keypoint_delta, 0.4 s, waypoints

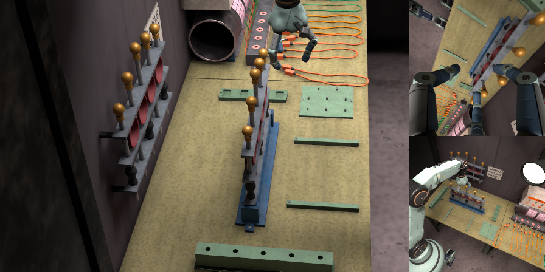R 132 926 1450, -1 100 0, -98 -1 18, 69, tips 0 -43 147, 37 21 146, -37 21 147. Base. Camera 1319, -5 63 78, 100 8 0

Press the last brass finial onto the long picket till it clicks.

R524497496506500499497501501t500500500i500500500m500500500 B500500500
